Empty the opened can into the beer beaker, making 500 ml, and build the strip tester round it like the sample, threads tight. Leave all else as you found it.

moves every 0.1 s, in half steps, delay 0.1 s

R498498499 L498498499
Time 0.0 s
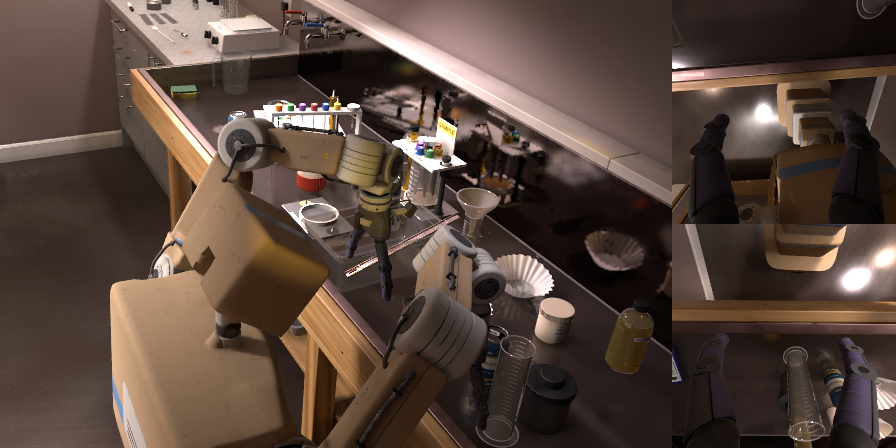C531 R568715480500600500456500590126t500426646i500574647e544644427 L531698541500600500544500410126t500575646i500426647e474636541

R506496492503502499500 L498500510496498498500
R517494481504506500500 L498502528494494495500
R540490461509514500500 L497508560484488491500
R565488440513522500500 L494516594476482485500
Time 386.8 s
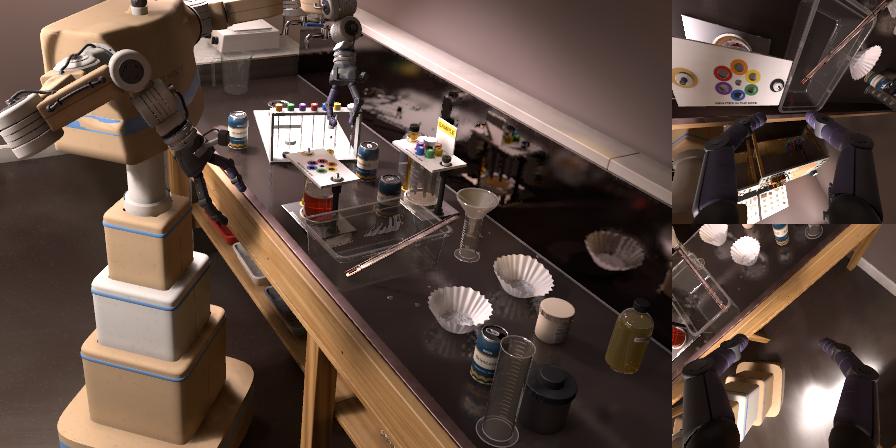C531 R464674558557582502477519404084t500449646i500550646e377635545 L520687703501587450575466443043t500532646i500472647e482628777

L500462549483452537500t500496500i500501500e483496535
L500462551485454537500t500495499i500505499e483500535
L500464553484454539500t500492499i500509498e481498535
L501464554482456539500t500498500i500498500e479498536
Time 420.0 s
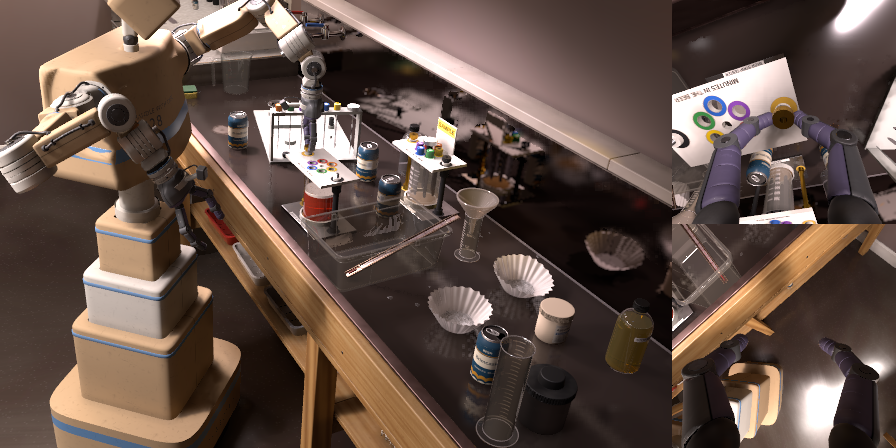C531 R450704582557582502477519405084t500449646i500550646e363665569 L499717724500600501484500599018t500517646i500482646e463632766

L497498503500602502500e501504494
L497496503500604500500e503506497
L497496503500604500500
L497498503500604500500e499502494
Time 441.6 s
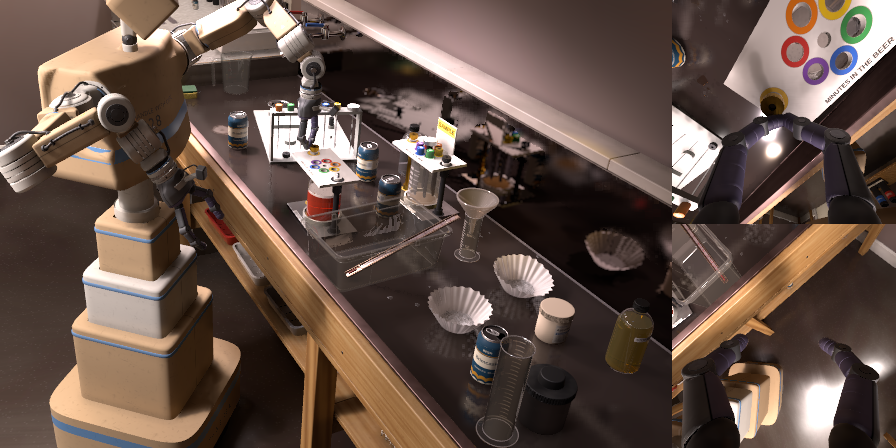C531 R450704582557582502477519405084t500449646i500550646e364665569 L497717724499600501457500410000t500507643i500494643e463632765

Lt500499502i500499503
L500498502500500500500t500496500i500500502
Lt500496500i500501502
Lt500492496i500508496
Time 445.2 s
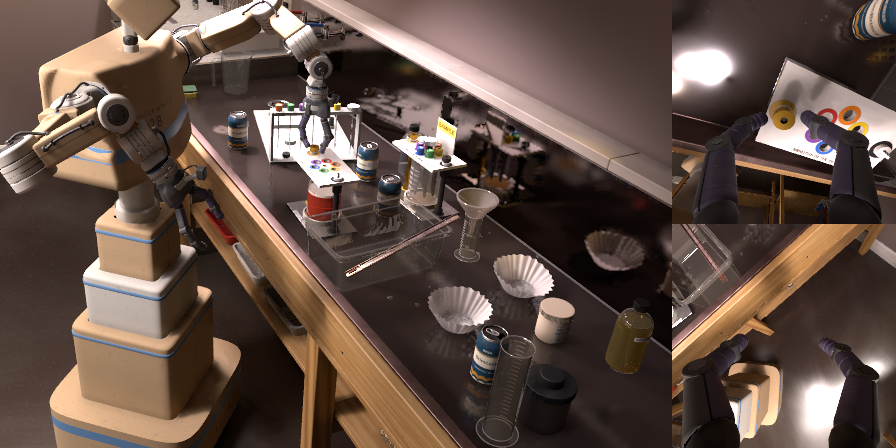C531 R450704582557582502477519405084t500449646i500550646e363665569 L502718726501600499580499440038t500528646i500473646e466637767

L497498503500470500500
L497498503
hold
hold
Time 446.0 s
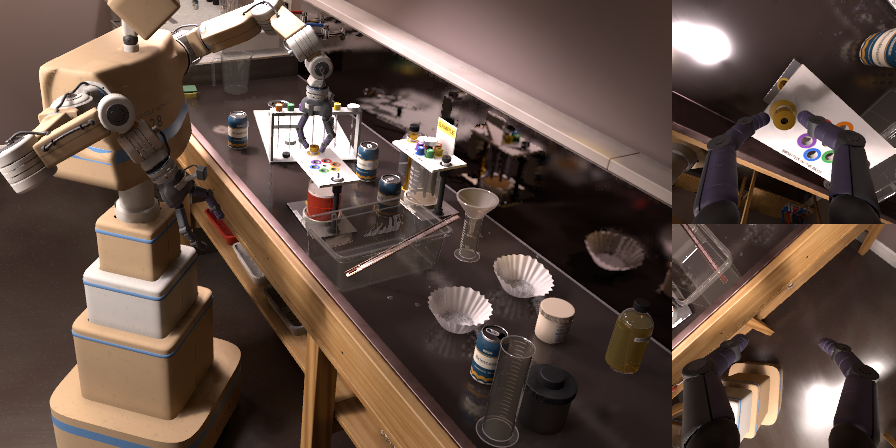C531 R450704582557582502477519405084t500449646i500550646e363665569 L502718726500600499590499457030t500523646i500477646e466637767

Li500504500
L497498503t500495500
Lt500501500i500504500
Lt500501500i500504501
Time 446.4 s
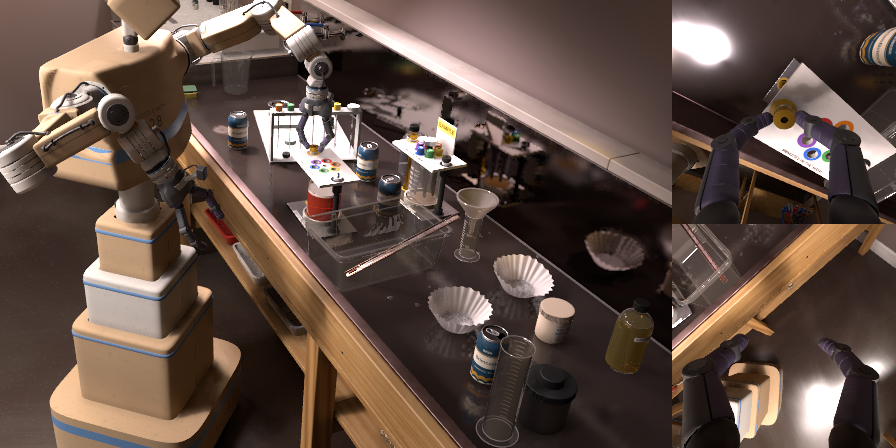C531 R450704582557582502477519405084t500449646i500550646e363665569 L502718725500600499590499457023t500520646i500480646e466637767

hold
Lt500499500i500501500
Lt500494498i500507497
Lt500489496i500514494
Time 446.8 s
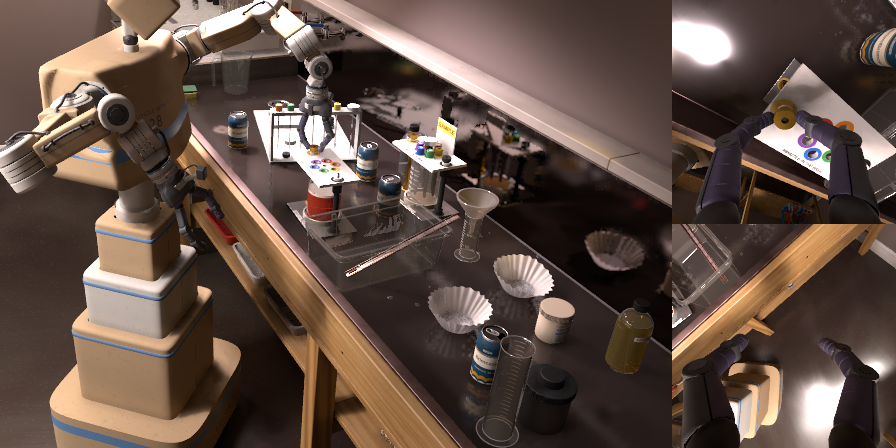C531 R450704582557582502477518405084t500449646i500550646e363665569 L502718726500600499590499457023t500521646i500482647e466637767

Lt500486495i500519492
hold
hold
hold
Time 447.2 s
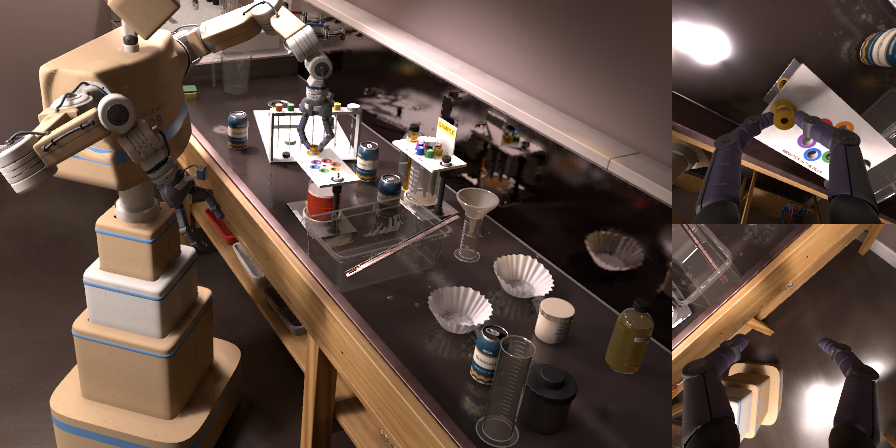C531 R450704582557582502477519405084t500449646i500550646e363665569 L502718726500600499590499457019t500518645i500483646e466637767

Lt500485494i500523490
Lt500475488i500535480
Lt500471485i500541474
Lt500470484i500541473
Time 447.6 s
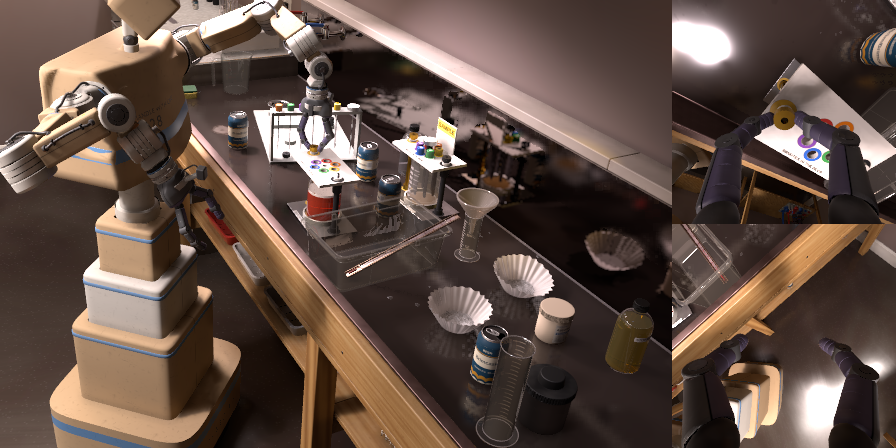C531 R450704582557582502477518405084t500449646i500550646e363665569 L502718726500600499590499457018t500518645i500484646e466637767

L497496503500506500500
L497496503500512500500
L497496503500516500500
L497496503500516500500
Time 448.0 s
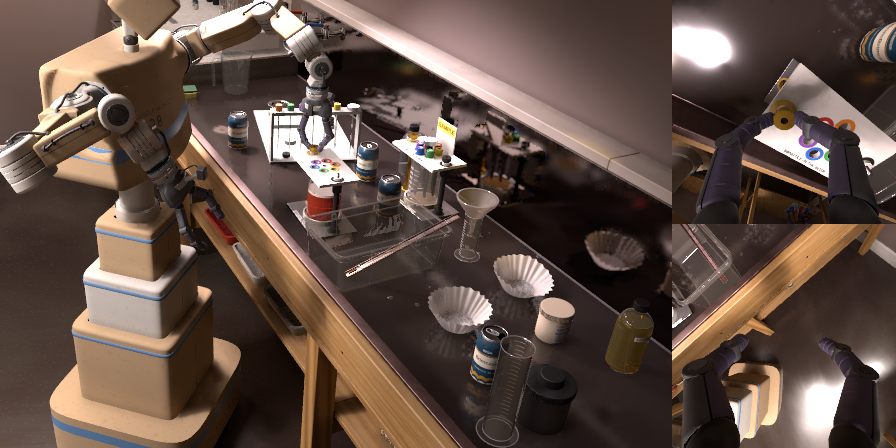C531 R450704582557582502477519405084t500449646i500550646e363665569 L502718726500600500587500451017t500518645i500484646e466637767

L497496503500512500500
hold
hold
L497496503498514500500
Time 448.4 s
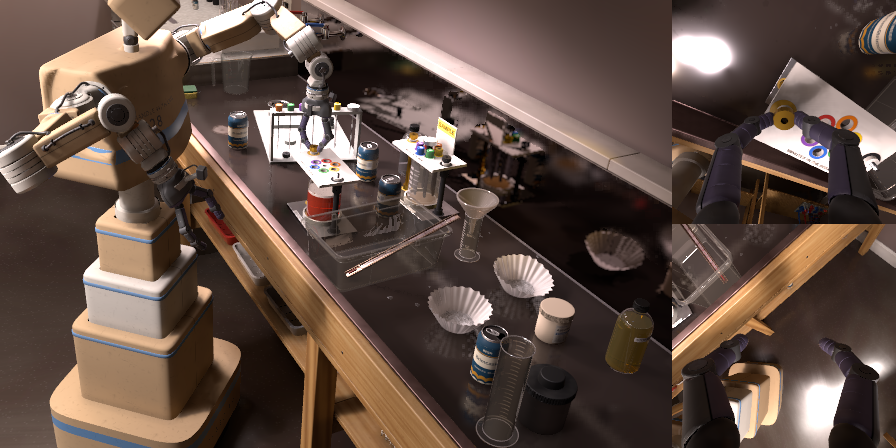C531 R450704582557582502477518405084t500449646i500550646e363665569 L502718726500600500585500447017t500518645i500484646e466637767

L497496503498526500500
L497496503500520498500
L498496501500510498500
L498496501500504500500
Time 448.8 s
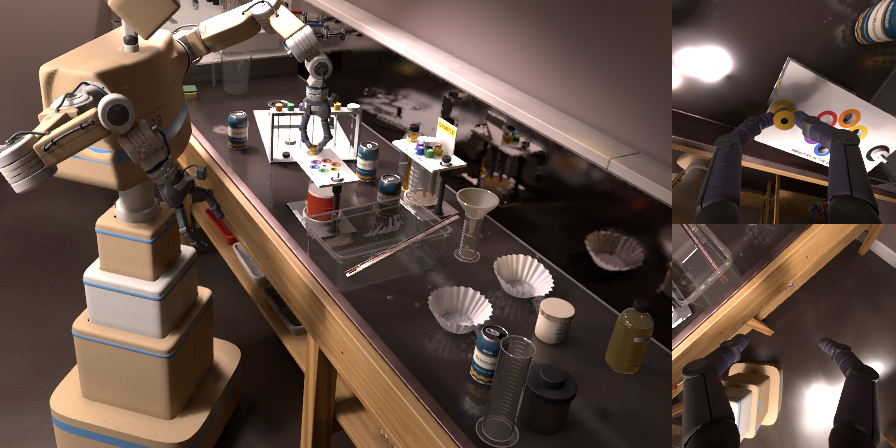C531 R450704582557582502477519405084t500449646i500550646e363665569 L502718726501600500578499437018t500518645i500484646e465636767

hold
hold
hold
hold
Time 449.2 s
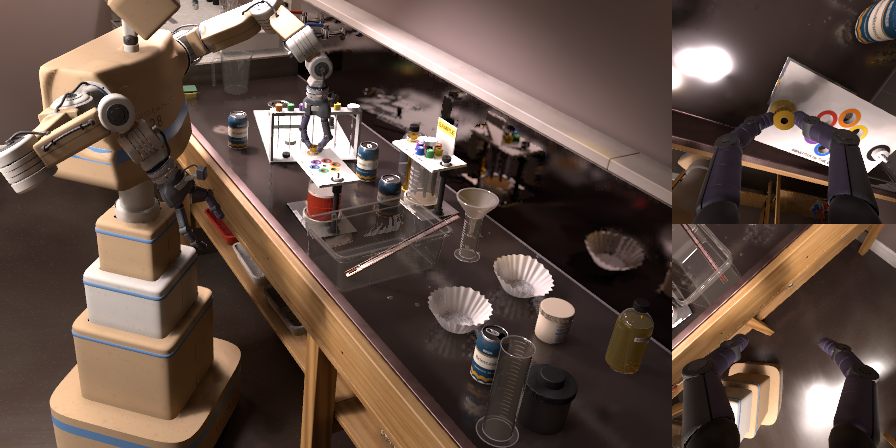C531 R450704582557582502477518405084t500449646i500550646e363665569 L502718726500600500578500437018t500518645i500484646e465636767

hold
hold
hold
L498496501500516500500
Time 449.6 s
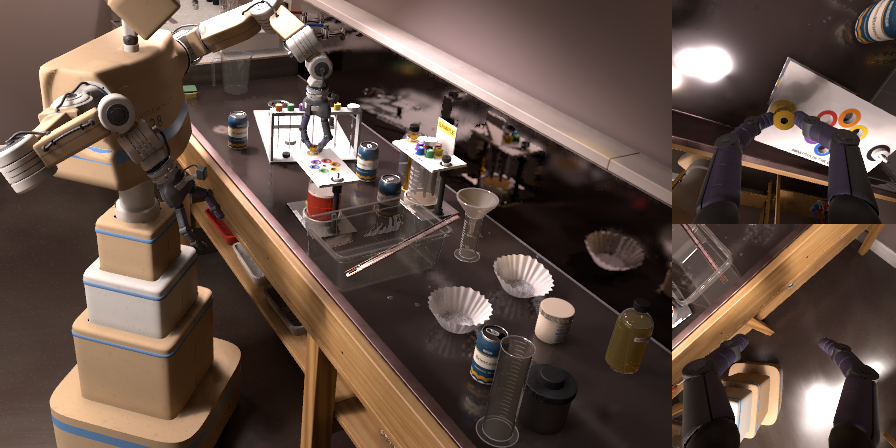C531 R450704582557582502477518405084t500449646i500550646e363665569 L502718726500600500578500437018t500518645i500484646e465636767

L498496501500528500500
L498496501500522500500
hold
hold
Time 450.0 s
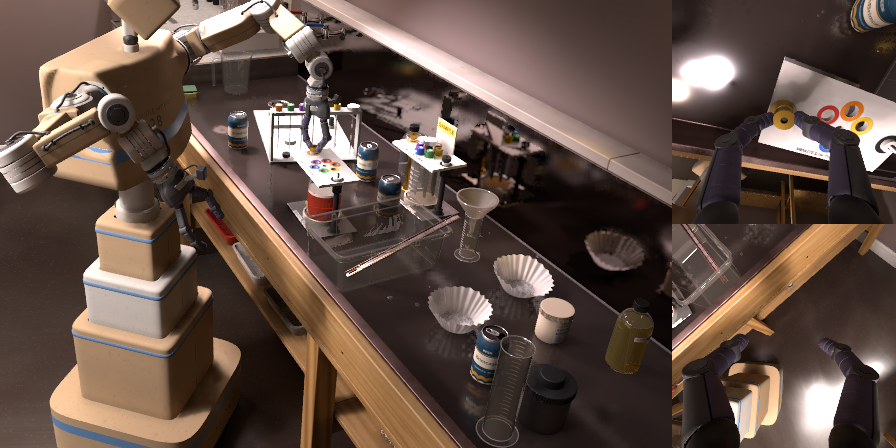C531 R450704582557582502477518405084t500449646i500550646e363665569 L502718725500600500570500429018t500518645i500483646e465636766

L497496503499518498500
L497496503499528498500
L498496501500522500500
hold
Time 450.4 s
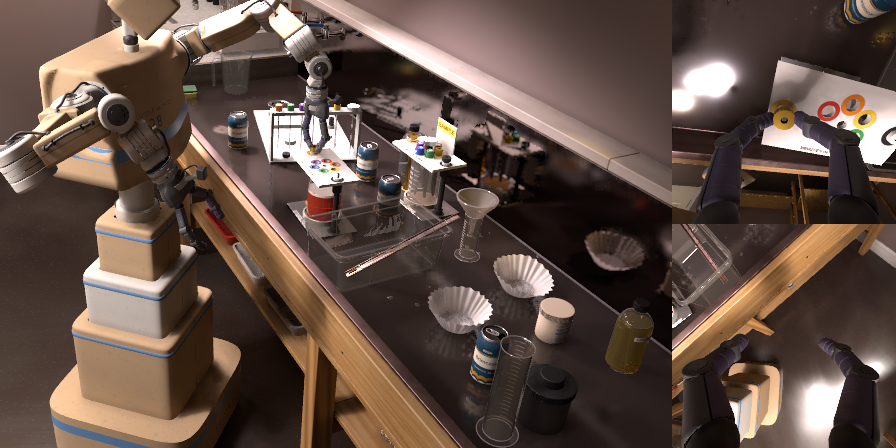C531 R450704582557582502477519405084t500449646i500550646e363665569 L502718726501600499562499421018t500518645i500483646e465635767

hold
L497496503500518500500
L497496503500528500500
L498496501500522500500
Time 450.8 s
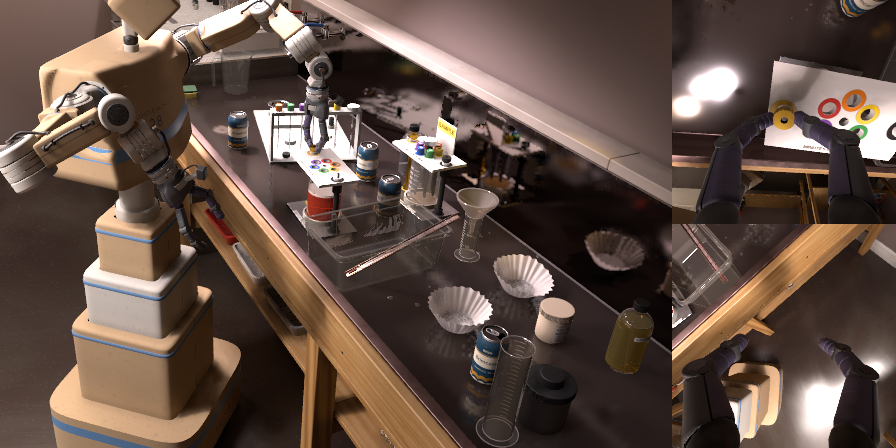C531 R450704582557582502477518405084t500449646i500550646e363665569 L502718726500600500555500417018t500518645i500483646e465635766

hold
L497496503
Le497496497
hold
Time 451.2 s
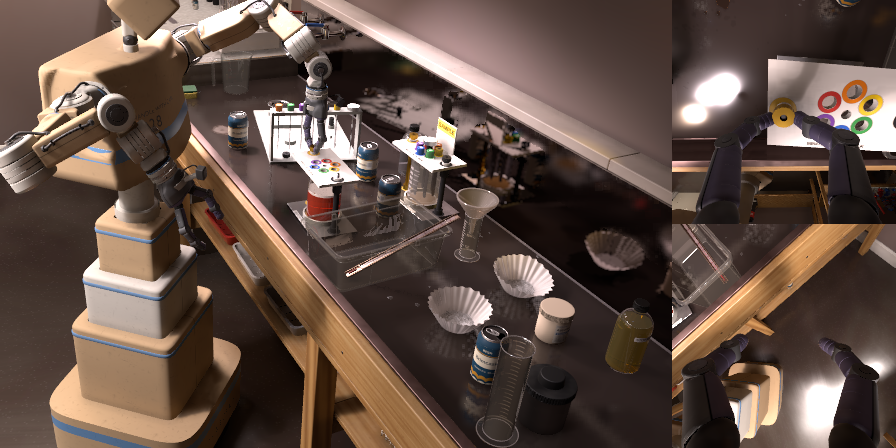C531 R450704582557582502477519405084t500449646i500550646e363665569 L502718725500600500549500413017t500517645i500483646e464635766

hold
Lt500478489i500534482
Lt500492497i500512496
Lt500501500i500499500
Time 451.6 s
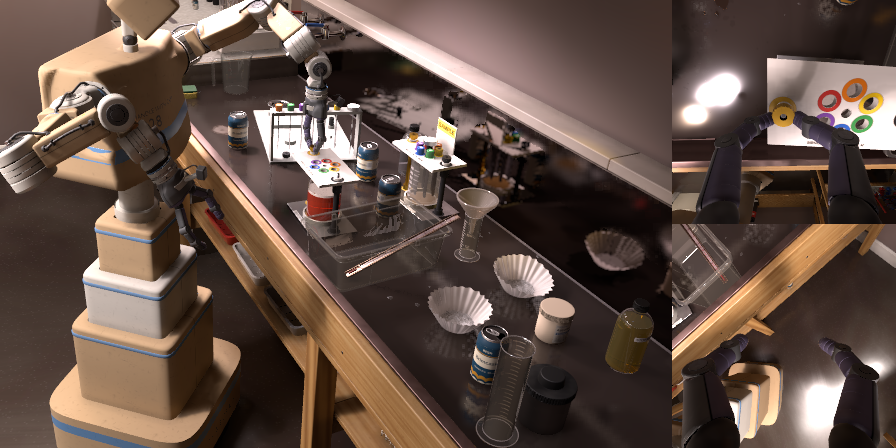C531 R450704582557582502477519405084t500449646i500550646e364665569 L502718725500600500549500413017t500517645i500483646e464634766

Lt500503500i500497500
Lt500505500i500496500
Lt500507500i500494500
Lt500507501i500494500
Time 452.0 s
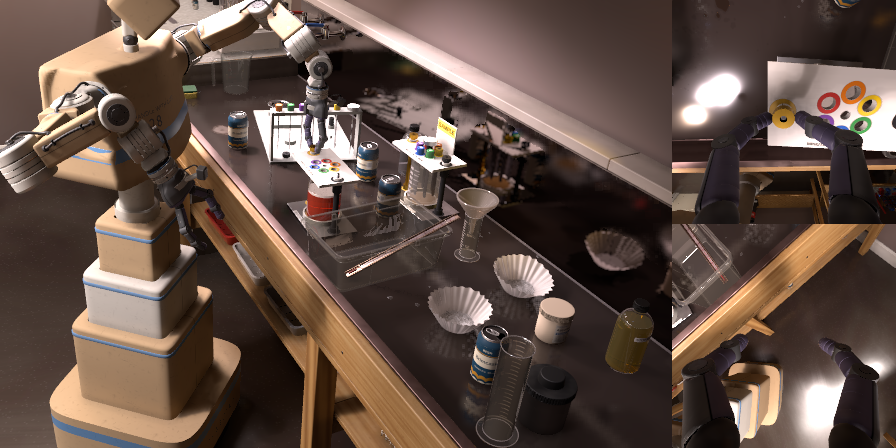C531 R450704582557582502477518405084t500449646i500550646e364665569 L502718725500600500549500413026t500521645i500479647e464634766

Lt500503501i500496500
L497498503500496500500i500499500
L497498503498480500500t500499500
L497498503498460500500
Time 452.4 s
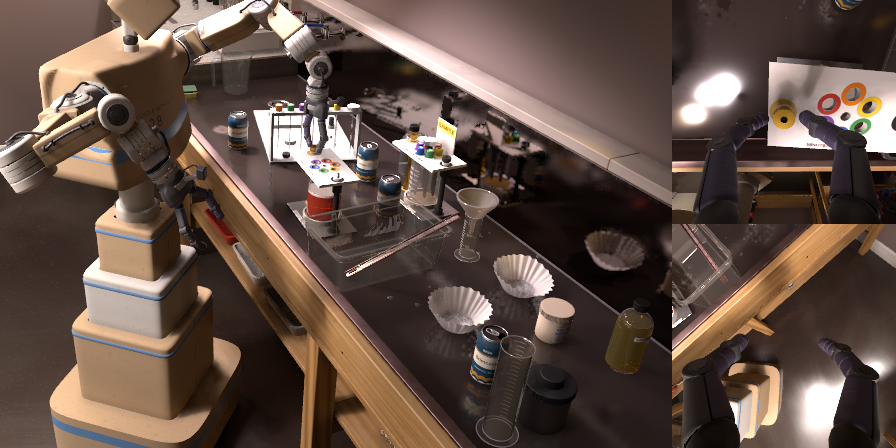C531 R450704582557582502477519405084t500449646i500550646e363665569 L502718725500600500552500415035t500526646i500475647e464634766

L497498503500450500500
L498498501500450500500
L498498501500470500500
L497498503500488500500
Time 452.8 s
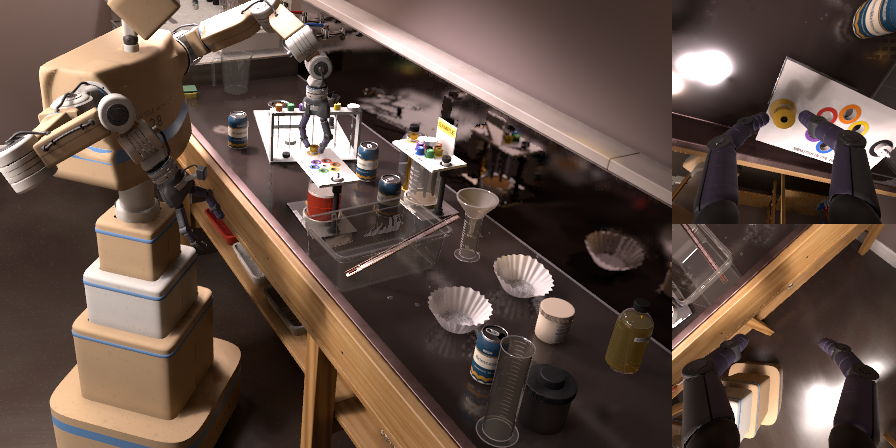C531 R450704582557582502477518405084t500449646i500550646e363665569 L502718725500600499577499436034t500525646i500475647e465636767

L497498503500498500500
hold
hold
hold
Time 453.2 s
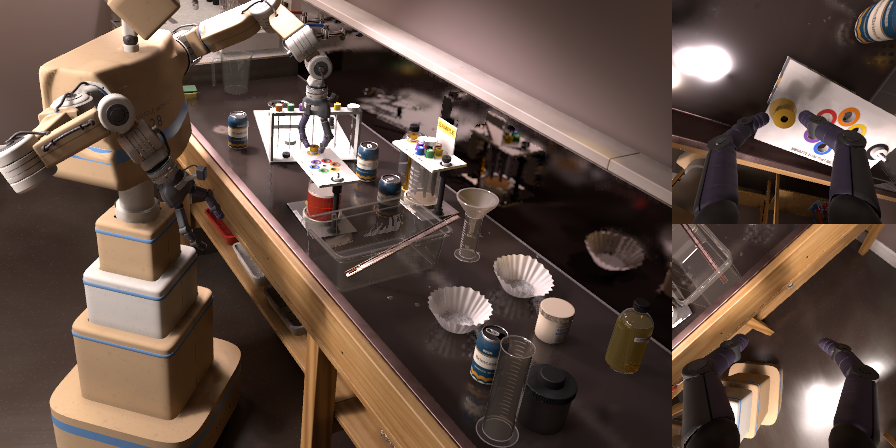C531 R450704582557582502477519405084t500449646i500550646e363665569 L502718725500600499578499438034t500525646i500475647e465636767

L499500504
hold
hold
hold
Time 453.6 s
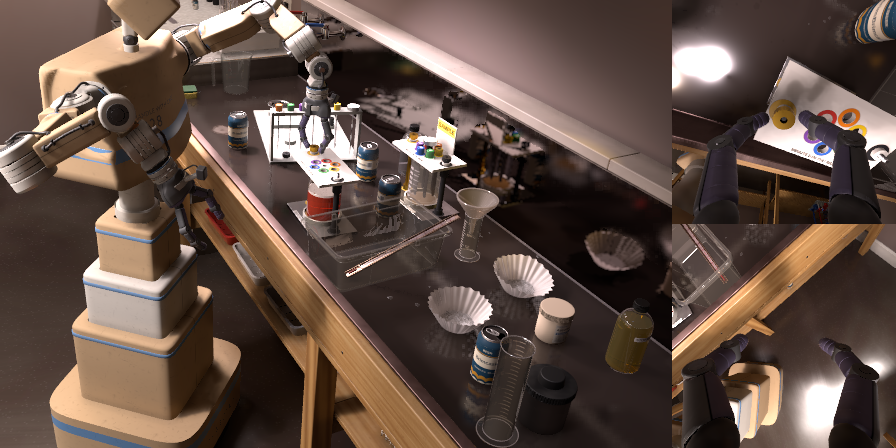C531 R450704582557582502477519405084t500449646i500550646e363665569 L502718725500600499578499438034t500525646i500475647e465636767

Lt500495500i500505500
hold
L499498506t500495500i500505500
Lt500495500i500505500
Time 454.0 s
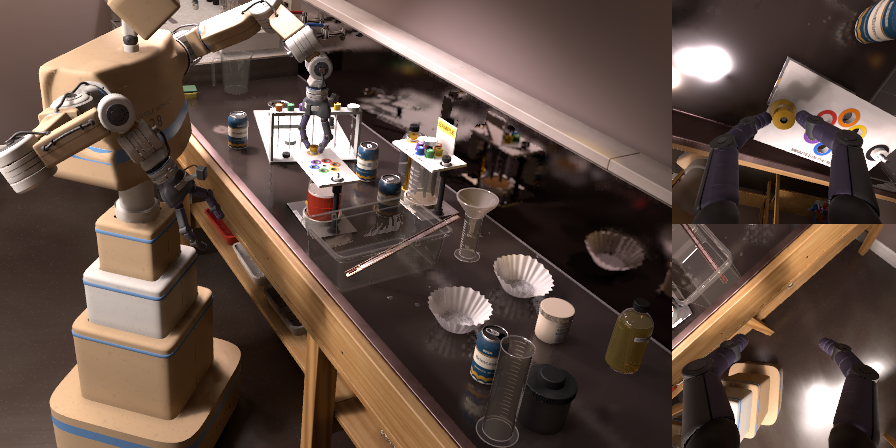C531 R450704582557582502477519405084t500449646i500550646e363665569 L502718725500600499578499438026t500521646i500479647e465636767

L497498503t500495500i500505500
Lt500499500i500505500
Lt500497499i500504499
Lt500492497i500511496
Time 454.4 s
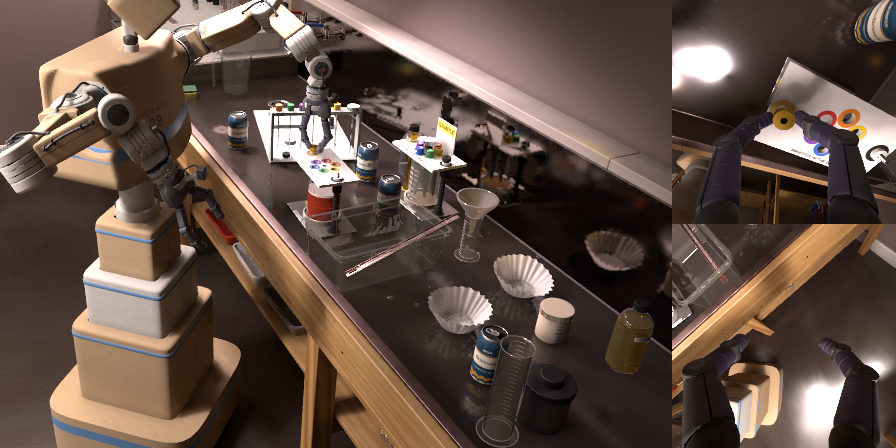C531 R450704582557582502477519405084t500449646i500550646e363665569 L502718726500600499578499438021t500519647i500482647e465636767

Lt500487495i500517493
Lt500486494i500519492
Lt500485494i500519492
Lt500486495
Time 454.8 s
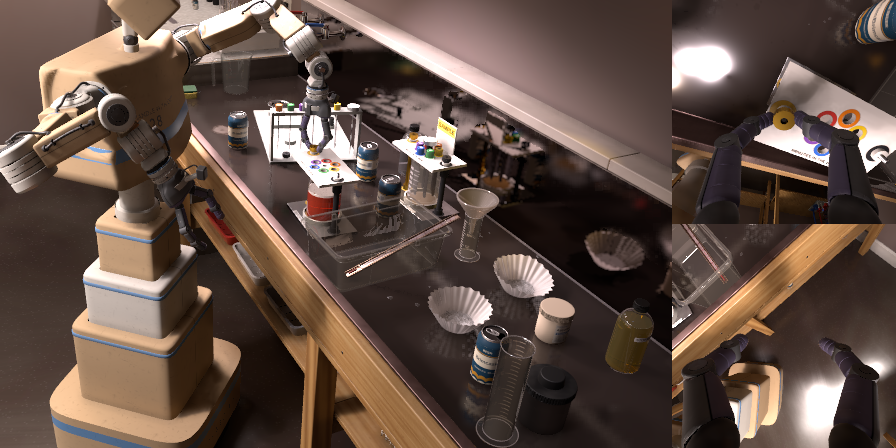C531 R450704582557582502477519405084t500449646i500550646e363665569 L502718726500600499578499438019t500518646i500483646e465636767

hold
hold
Lt500479490i500530485
Lt500470484i500541474
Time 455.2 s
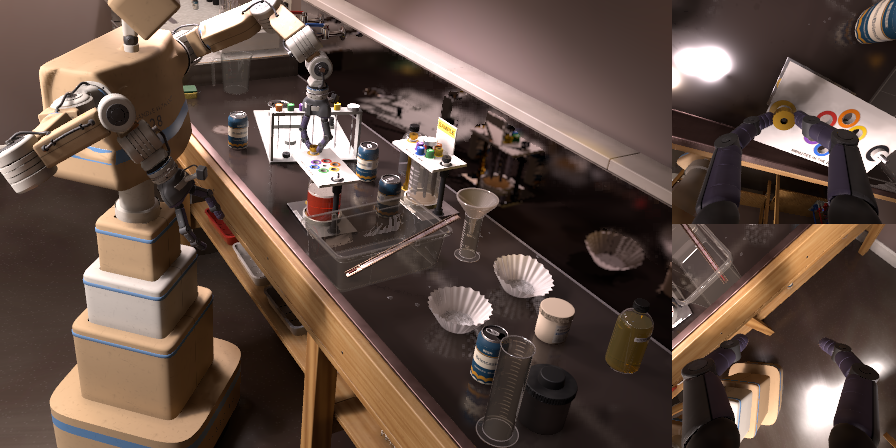C531 R450704582557582502477519405084t500449646i500550646e363665569 L502718726500600499578499438018t500518646i500483646e465636767

Lt500469483i500542473
L497496503500502500500
L497496503500506500500
L497496503500512500500i500542473
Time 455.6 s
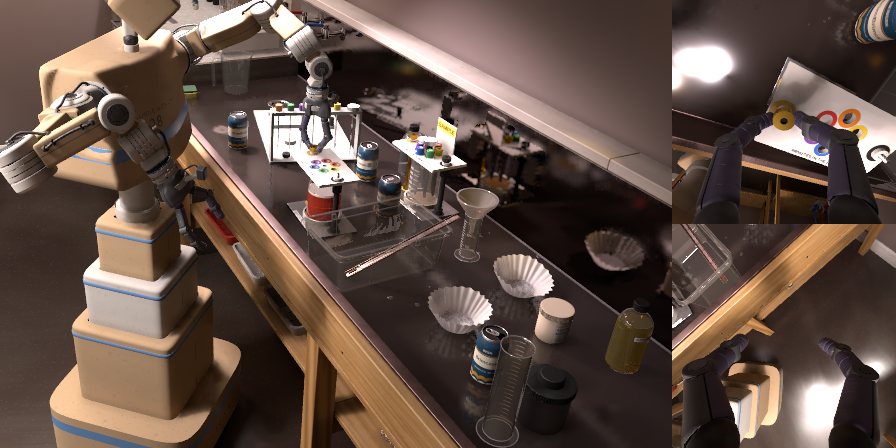C531 R450704582557582502477519405084t500449646i500550646e363665569 L502718726500600499578499437017t500517646i500483646e465636767

L497496503500516500500
L497496503500516500500
hold
L497496503500504500500
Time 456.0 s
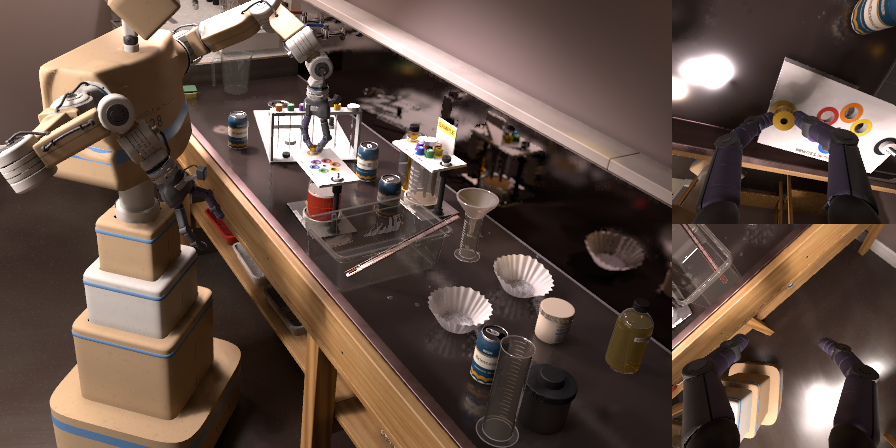C531 R450704582557582502477519405084t500449646i500550646e363665569 L502718726500600500571500430017t500517646i500483646e465636766

hold
hold
hold
hold
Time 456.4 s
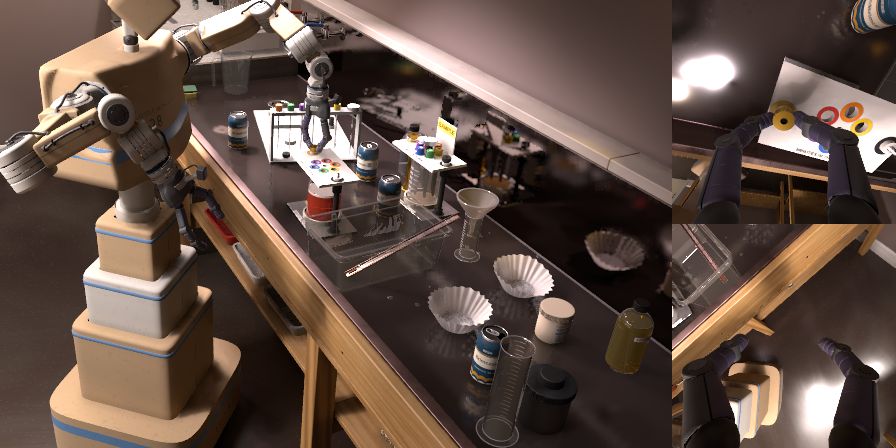C531 R450704582557582502477518405084t500449646i500550646e363665569 L502718726500600500571500429017t500517646i500483646e465636766

hold
hold
L495494503498516500500
L495494503498528500500
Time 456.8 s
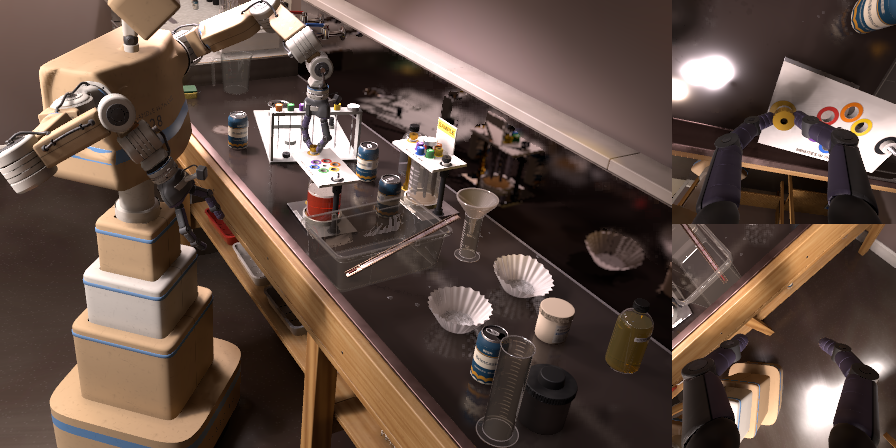C531 R450704582557582502477518405084t500449646i500550646e363665569 L502718726500600500570500429017t500517646i500483646e465636766

L497496503500522500500
hold
hold
hold
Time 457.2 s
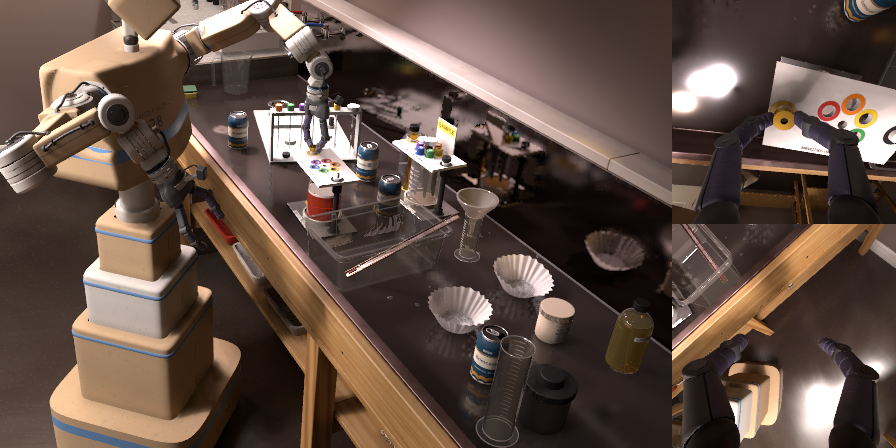C531 R450704582557582502477519405084t500449646i500550646e363665569 L502718726500600500562500421017t500517646i500483646e465635766

L495496503500516498500
L495496503500526498500
L497496503500522500500
hold
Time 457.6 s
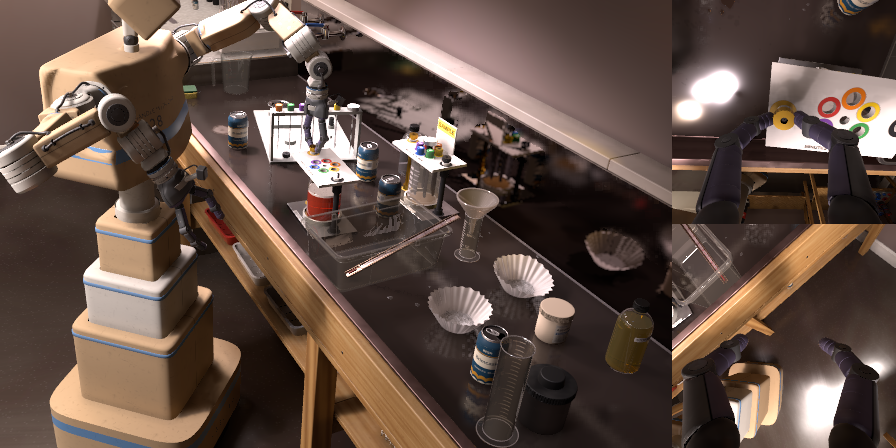C531 R450704582557582502477519405084t500449646i500550646e363665569 L502718726501600500554500416018t500517646i500483646e464634766

hold
hold
Lt500476489i500534482
Lt500492497i500512496
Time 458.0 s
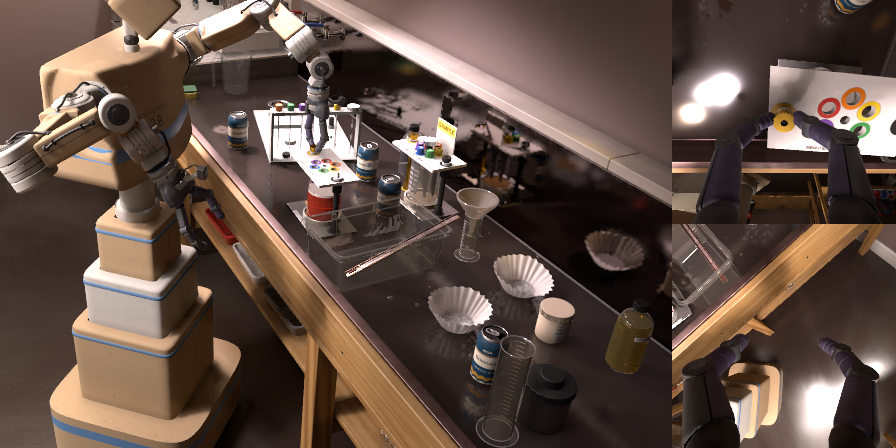C531 R450704582557582502477518405084t500449646i500550646e363665569 L503718726501600500551500414017t500517646i500484646e464634766

Lt500501500i500499500
Lt500503500i500497500
Lt500505500i500495500
Lt500506500i500493500
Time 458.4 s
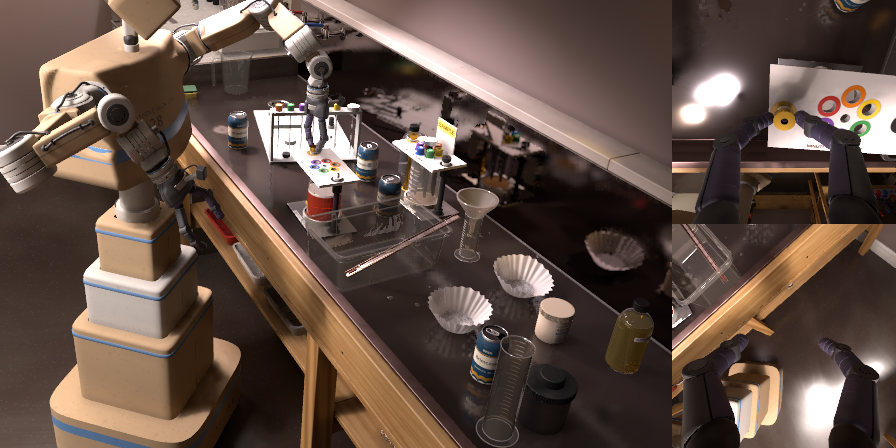C531 R450704582557582502477519405084t500449646i500550646e363665569 L502718726500600500551500414024t500521646i500480647e464634766

Lt500506500i500494500
Lt500503500i500497500
L497498503498496500500
L497498503498478500500t500499500
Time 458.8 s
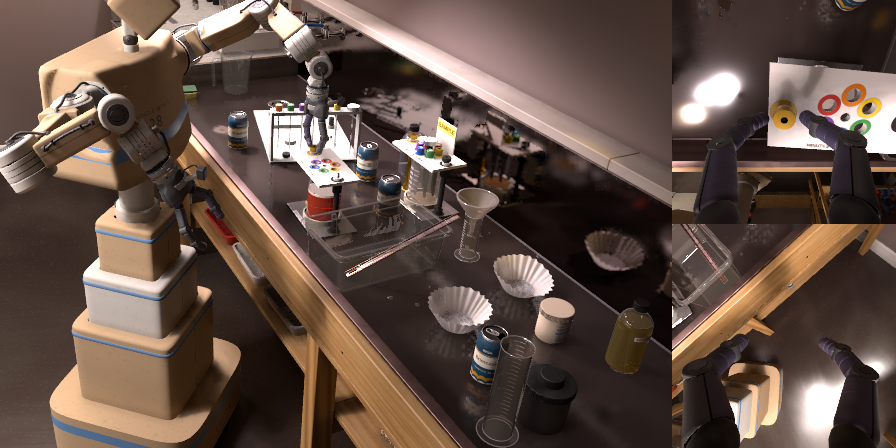C531 R450705582557582502477518405084t500449646i500550646e363665569 L502718726500600500551500414035t500526646i500475647e464634766

L497498503500456500500
L497498503500434500500
L497498503500420500500
L499500504500414500500e505512495
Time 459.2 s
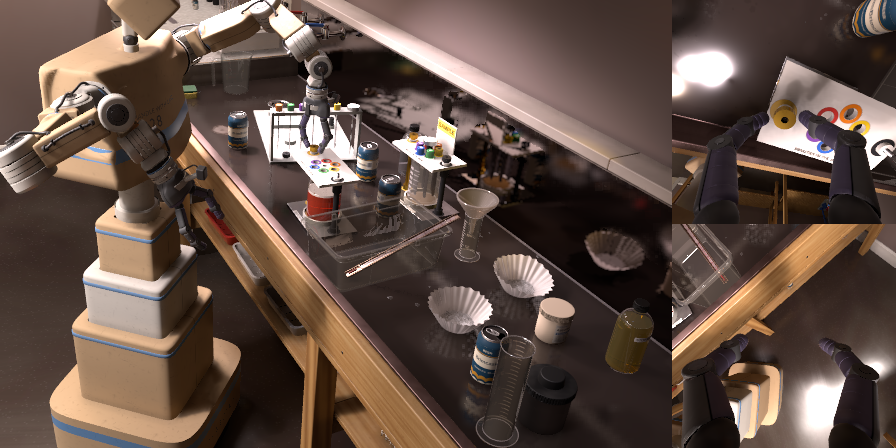C531 R450704582557582502477519405084t500449646i500550646e363665569 L502718726501600499579499439034t500526646i500475647e465636767

L497500503500416502500e500504492
L498498501500426500500
L497498503500442500500
L497498503500466500500e501502496
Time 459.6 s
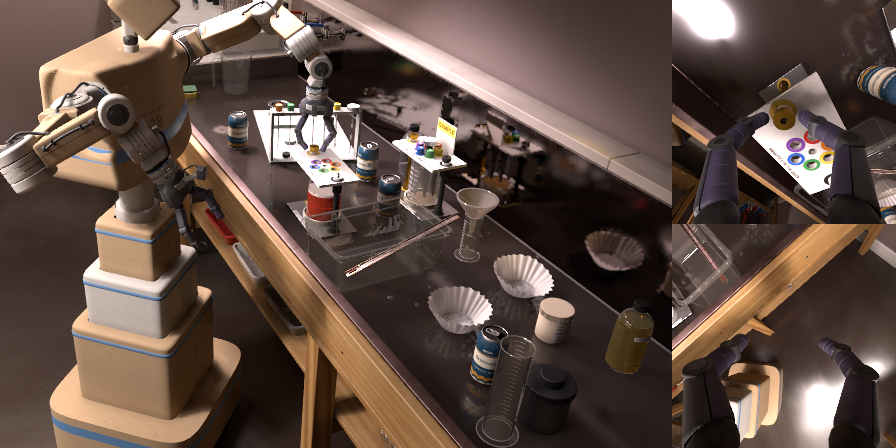C531 R450704582557582502477519405084t500449646i500550646e363665569 L502718726501600500600499491034t500525646i500475647e466637767

hold
hold
hold
hold
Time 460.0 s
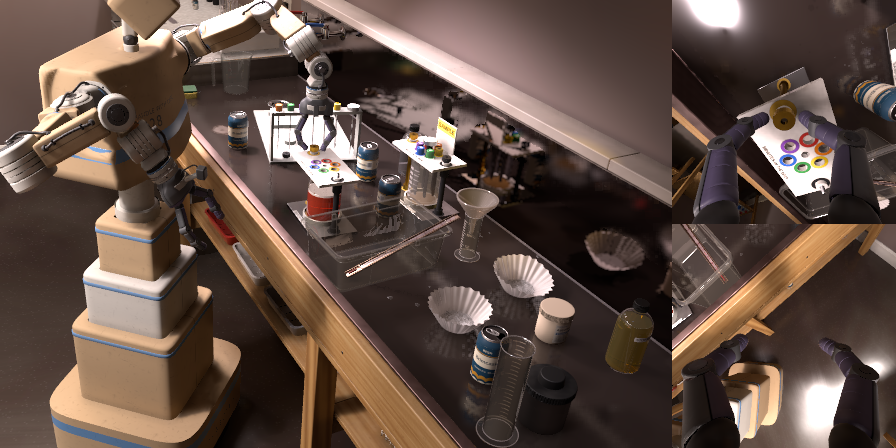C531 R450704582557582502477518405084t500449646i500550646e363665569 L502718726500600500600500501034t500525646i500475647e466637767

hold
hold
L498500501
hold
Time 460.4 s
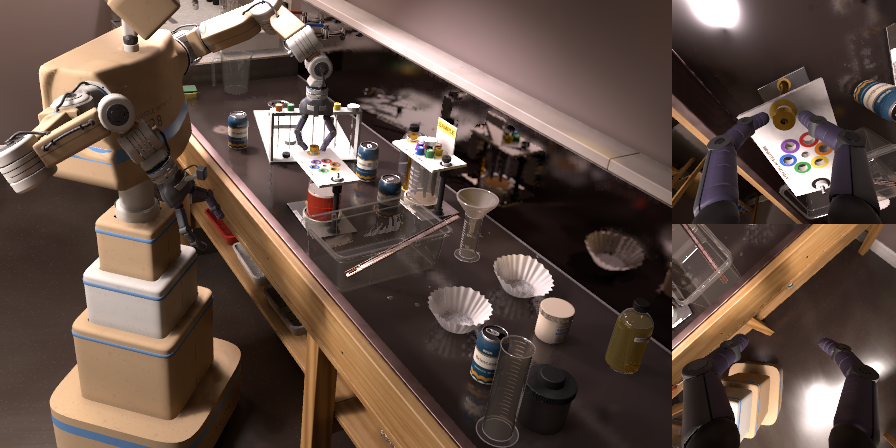C531 R450704582557582502477519405084t500449646i500550646e363665569 L502718726500600500600500501034t500525646i500475647e466637767

hold
hold
Lt500495500i500505500
hold
